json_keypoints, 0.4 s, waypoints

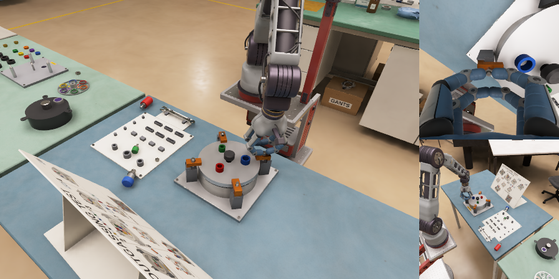R 660 226 89, -9 -10 -99, 75 -67 0, 8, tips 18 -12 130, 18 12 130, -18 6 129, -18 -6 129. Base. Camera 1277 475 665, -62 -45 -64, -60 80 2
{"arm": {"points": [670.7, 237.7, 207.8, 649.9, 235.4, 88.8, 670.6, 216.9, 88.8], "thumb": [18.5, -11.9, 129.6], "index": [18.4, 12.0, 129.9], "middle": [-18.4, 5.8, 129.4], "ring": [-18.4, -5.9, 129.5]}, "base": [0.0, 0.0, 0.000]}

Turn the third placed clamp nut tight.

{"arm": {"points": [670.1, 241.6, 207.2, 655.4, 254.0, 88.4, 653.3, 233.5, 88.3], "thumb": [18.5, -5.0, 125.9], "index": [18.4, -0.5, 122.9], "middle": [-18.4, -5.1, 122.9], "ring": [-18.4, 4.1, 123.1]}, "base": [0.0, 0.5, 0.000]}
